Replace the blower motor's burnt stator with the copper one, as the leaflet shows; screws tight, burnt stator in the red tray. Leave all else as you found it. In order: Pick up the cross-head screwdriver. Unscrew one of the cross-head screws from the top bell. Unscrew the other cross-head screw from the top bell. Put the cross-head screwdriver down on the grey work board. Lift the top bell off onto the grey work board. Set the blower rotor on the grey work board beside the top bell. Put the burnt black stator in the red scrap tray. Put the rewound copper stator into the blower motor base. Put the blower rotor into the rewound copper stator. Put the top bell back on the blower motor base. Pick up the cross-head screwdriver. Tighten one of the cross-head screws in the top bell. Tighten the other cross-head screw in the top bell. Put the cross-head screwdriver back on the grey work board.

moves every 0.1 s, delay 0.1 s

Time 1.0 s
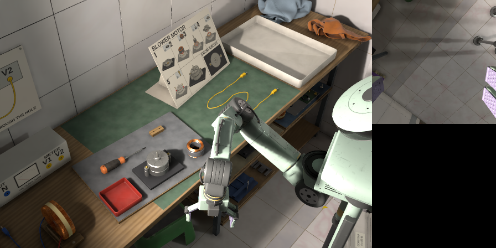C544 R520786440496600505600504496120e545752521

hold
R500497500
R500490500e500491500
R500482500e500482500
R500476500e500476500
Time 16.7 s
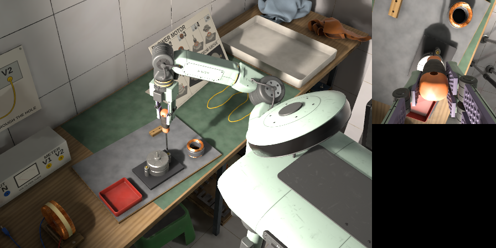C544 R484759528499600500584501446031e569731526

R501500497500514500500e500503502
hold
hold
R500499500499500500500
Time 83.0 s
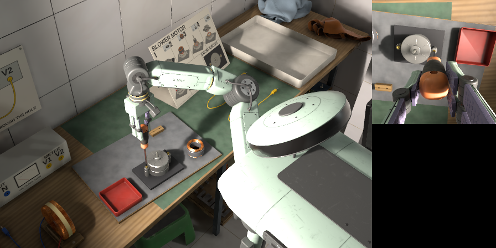C544 R466760511501600499423500436031e548732528

R501500500500561500500e501503502
R501500499500560500500e501503502
R501500499500561500500e503498499
R502499500500560500500e503498499
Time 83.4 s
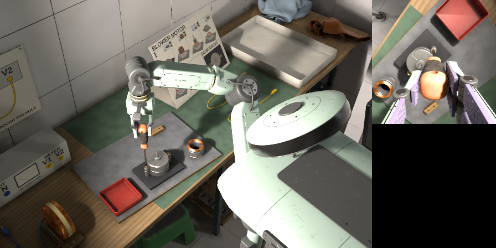C544 R466760511499600499401499517031e549731528

R501499500500561500500e501501501
R501500499500560500500e500502501
R500500498500561500500e499502501
R500500498500560500500e500498499
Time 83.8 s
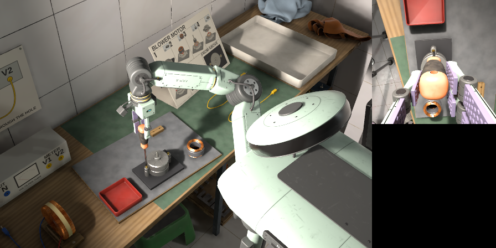C544 R467760511499600500450500587031e550731528

R500500499500560500500e500498499
R500500499500560500500e498502501
R499499499500560500500e498499499
R499500499500562500500e497500500
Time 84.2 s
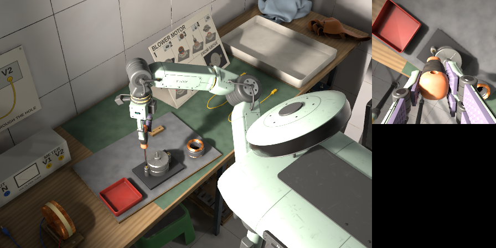C544 R466760510499600501533500594031e549731528

R499500499500562500500e498499499
R499500499500560500500e499497498
R499500500500560500500e498498498
R499499500500557500500e495504502
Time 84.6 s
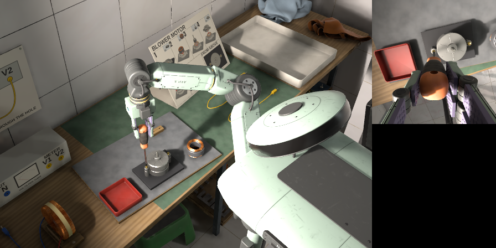C544 R466760510500600501594499534031e549730527

R499500500500536500500e495507504
hold
R500500500500502500500
hold
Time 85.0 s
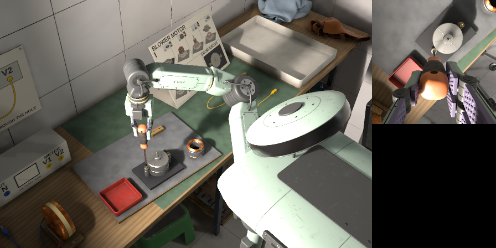C544 R466760510501600501600499492031e547732528

hold
R500502500
R501505500501496500500
R501504500501476500500
R501502500500454500500
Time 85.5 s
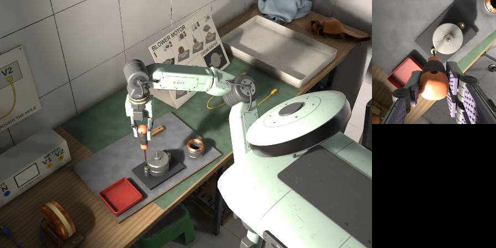C544 R466760510500600502600500497031e547732528

R501502501500442500500e491521511
R501502501500439500500e495514507
R501502501500440500500e501505503
R501502501500438500500e503501501
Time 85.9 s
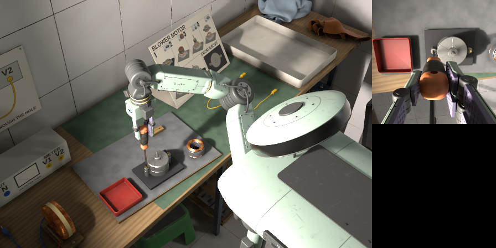C544 R466760510499600501571500570031e545739532

R501502501500438500500e502502501
R500502502500438500500e501503501
R500502502500439500500e502500500
R500502502500438500500e501502501
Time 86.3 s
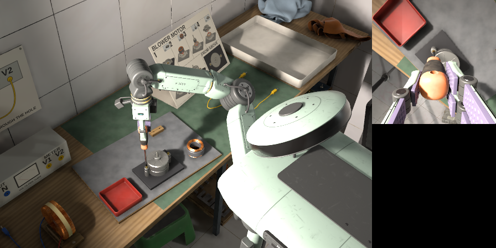C544 R467760510498600500491500600031e545740532

R500502501500439500500e499503502
R499502502500439500500e499500500
R499502502500438500500e499500500
R499502501500439500500e497503501
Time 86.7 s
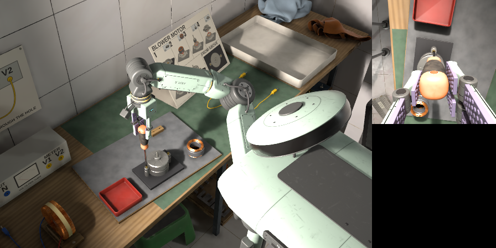C544 R466760511499600499418500557031e545740532

R499502501500439500500e498500500
R498502501500438500500e499498499
R498502500500438500500e496503501
R498502500501438500500e492507502
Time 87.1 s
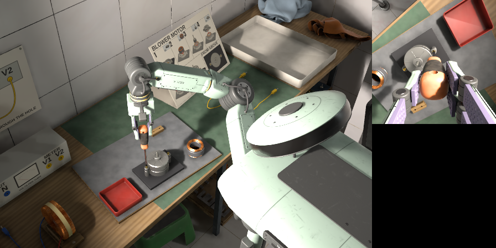C544 R466760511500600498403499474031e545740532

R499502500500439500500e494504501
R499502500500439500500e498501500
R499502499500439500500e499498499
R499502499500442500500e499498499
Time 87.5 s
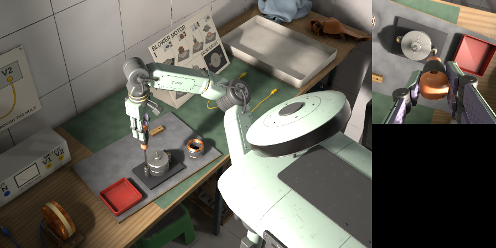C544 R466760511501600499458499409031e542741533

R499499500500463500500
R500497500500488500500e502494497
R500497500500521500500
R501498500501546500500
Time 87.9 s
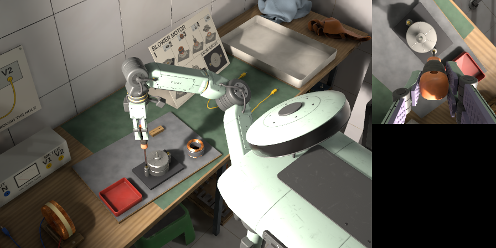C544 R465760511502600499495499400031e542740532

R501499501500558500500e517475488
R501500501500560500500e514482491
R501499501500560501500e507495497
R501500501500561500500e505500500
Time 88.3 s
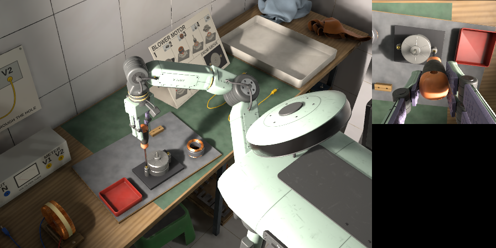C544 R466759511501600499423500436031e548731528

R501500501500560500500e504501501
R502500500500560500500e503499500
R501500499500560500500e503502501
R501499499500561500500e503499499
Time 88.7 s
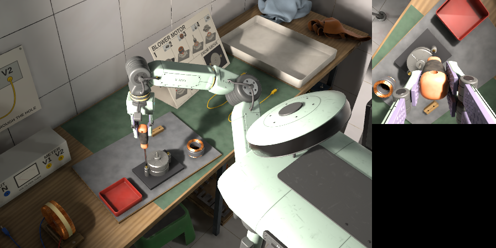C544 R466760511499600499401500517031e549731528

R501499499500561500500e502500500
R501499499500562500500e501502502
R501500499500560500500e500501501
R500501499500560500500e500500500
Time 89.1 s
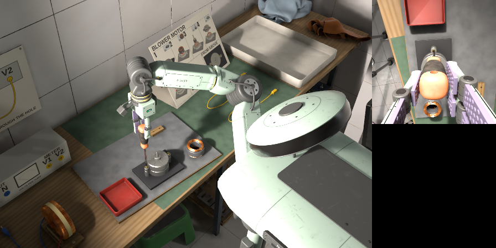C544 R467759511498600500450500586031e550731528

R500500499500561500500e500498498
R500499499500560500500e499498499
R500499499500561500500e499498499
R499500499500561500500e497500500
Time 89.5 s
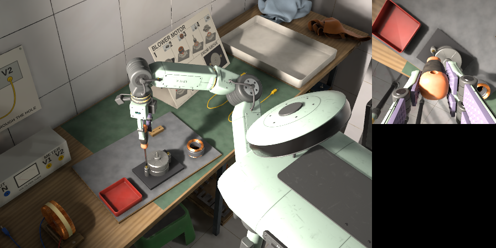C544 R467759510499600501534499594031e550731528

R498500499500561500500e495502501
R498500499500561500500e496499499
R499500499500560500500e498497498
R499500500500557500500e497500500
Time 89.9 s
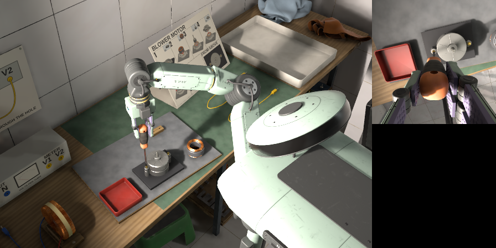C544 R466759510500600502594499535031e549731528

R499500500500537500500e496504502
R500500500500514500500
hold
hold
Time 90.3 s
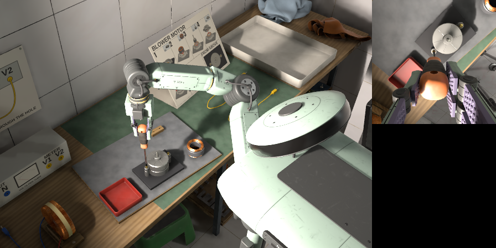C544 R466760510501600502600499491031e548731528

R500502500
R500505500500496500500
R500504500500476500500
R501502500500453500500
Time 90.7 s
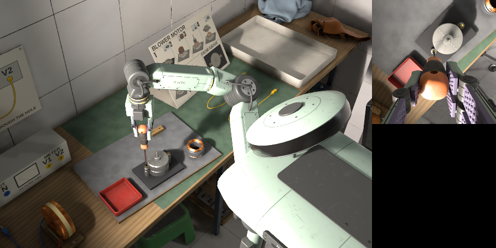C544 R466760510500600502600500497031e548732528

R501502501500441500500
R501502501500439500500e494517509
R501502501500439500500e501506503
R501502501500438500500e502503502
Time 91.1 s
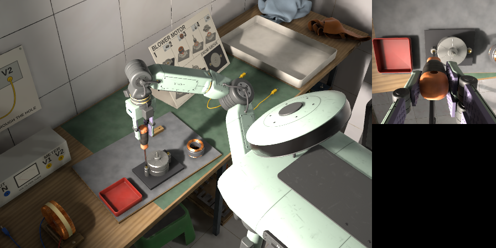C544 R466760510499600502571500570031e544739532

R500502501500438500500e501504502
R500502502500439500500e502501501
R500502502500439500500e502501500
R500502502500438500500e500503501
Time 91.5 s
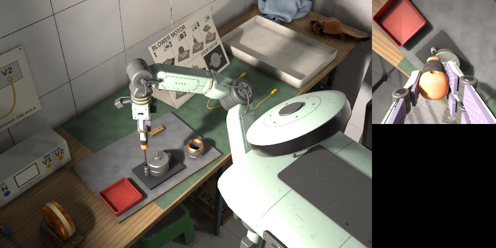C544 R467760510498600500492500600031e545740532

R499502502500438500500e500502501
R499502502500438500500e500500500
R499502501500438500500e498502501
R499502501500439500500e498500500
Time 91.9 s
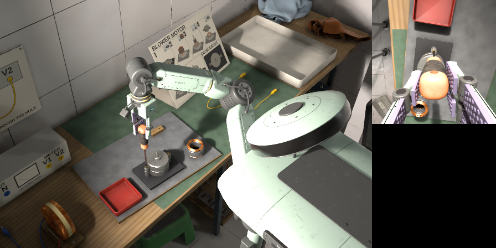C544 R466760511499600498418500558031e545740532

R499502501500438500500e499498499
R499502500500438500500e498500500
R498502500500438500500e496502500
R498502500500440500500e493505502
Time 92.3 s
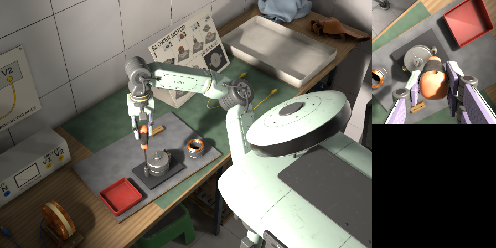C544 R466760511500600498403499474031e544740532

R498502500500439500500e494504501
R499502499500438500500e497501500
R499502499501438500500e499499499
R499502499501442500500e500498499
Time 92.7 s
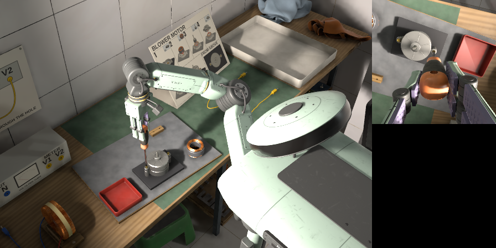C544 R466760511502600499457499410031e542741533

R499502500500463500500
R500502500500486500500
hold
hold
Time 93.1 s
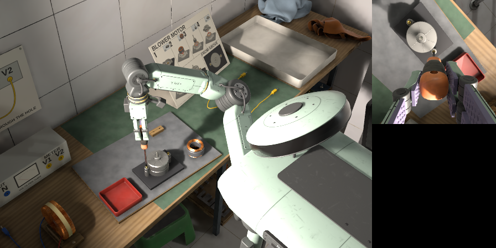C544 R465760511502600500500500400031e542741532

R499498501e502495498
R499495502500503500500e502490496
R495494508500519500500e502486493
R490496517501537500500e502485492
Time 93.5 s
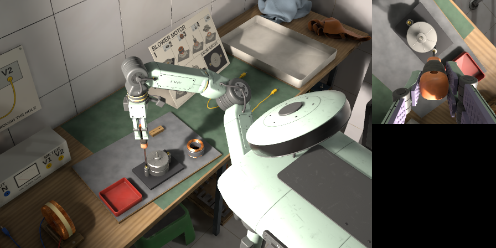C544 R465759511502600499495499400031e542739532

R488499532500546500500e502486492
R490500545500549501500
R500504552500549501500
R510507554501549500500
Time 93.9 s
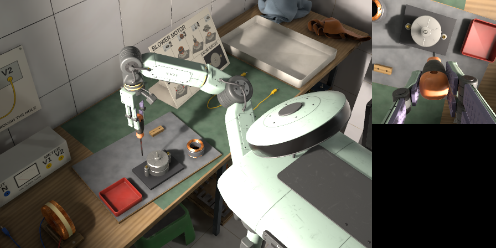C544 R461759526501600498435499424031e543733529

R517510553501548500500
R519512552501547500500
R521514552501548500500e518498500
R521514550501548500500e514500501
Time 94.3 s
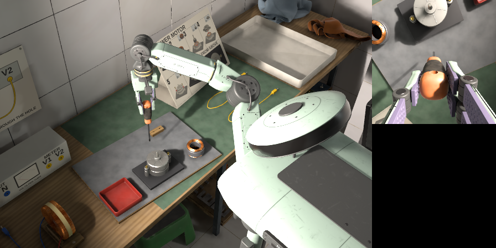C544 R468763548500600498401500484031e550733529

R518513549501548500500e508510506
R515514547500547500500e502513507
R509513538500547500500
R504510526501544500500
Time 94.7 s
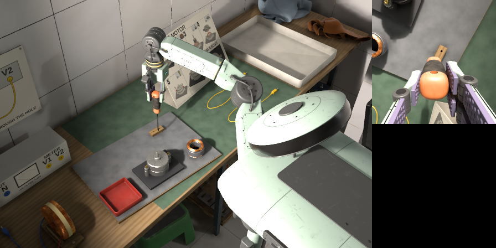C544 R475769568499600498414500550031e553736531

R500504513502529500500
R499501504501511500500
hold
R500500500500500500500
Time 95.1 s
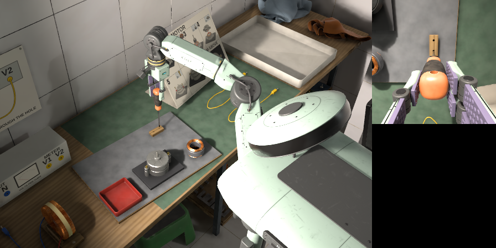C544 R475771573498600499436499577031e552736531

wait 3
R500501499
R499501498
R499502498
R500504499
